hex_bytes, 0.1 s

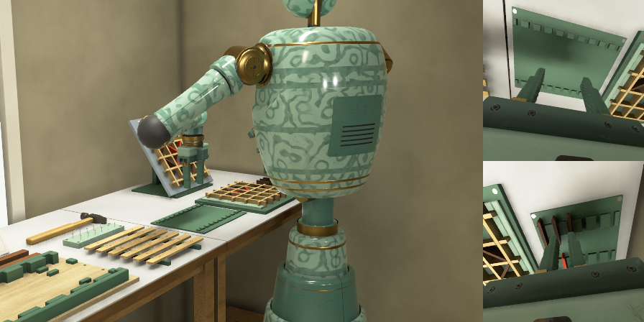R 105 511 2381, 0 100 -1, 47 1 88, 16. L -150 456 1931, 0 100 0, 50 0 87, 60. Base. Camera 569, 0 20 98, 100 0 0

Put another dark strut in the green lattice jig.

8048318297FF800825DAE800800800800800800739800800800
